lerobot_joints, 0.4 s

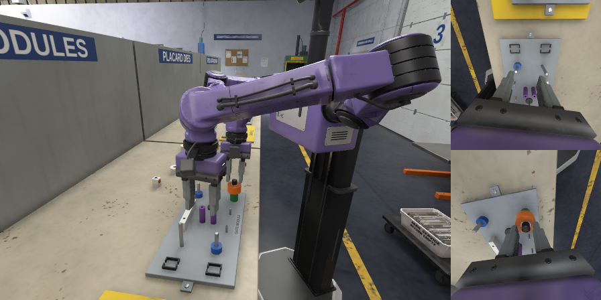R joints 98 5 78 100 -65 -83 53, 387 112 956, 6 14 -99, -90 44 0, 31. L joints 126 51 45 93 86 88 57, 539 318 1014, 0 0 -100, 80 -60 0, 48. Torso joints 785. Base. Camera 624 744 1307, -29 -89 -35, -95 30 2
{"right_j1.pos": 97.6, "right_j2.pos": 5.5, "right_j3.pos": 77.6, "right_j4.pos": 99.6, "right_j5.pos": -64.9, "right_j6.pos": -82.5, "right_j7.pos": 53.4, "right_grip.pos": 33, "left_j1.pos": 126.4, "left_j2.pos": 50.6, "left_j3.pos": 44.5, "left_j4.pos": 92.7, "left_j5.pos": 86.3, "left_j6.pos": 88.2, "left_j7.pos": 57.3, "left_grip.pos": 51, "t1.pos": 785.1, "forward.pos": 0.0, "left.pos": 0.0, "turn_left.pos": 0.0}

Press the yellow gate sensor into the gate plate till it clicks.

{"right_j1.pos": 101.1, "right_j2.pos": 16.9, "right_j3.pos": 78.2, "right_j4.pos": 108.5, "right_j5.pos": -61.8, "right_j6.pos": -84.5, "right_j7.pos": 50.7, "right_grip.pos": 72, "left_j1.pos": 127.1, "left_j2.pos": 50.0, "left_j3.pos": 46.2, "left_j4.pos": 103.4, "left_j5.pos": 85.0, "left_j6.pos": 85.8, "left_j7.pos": 69.6, "left_grip.pos": 51, "t1.pos": 784.3, "forward.pos": 0.0, "left.pos": 0.0, "turn_left.pos": 0.0}
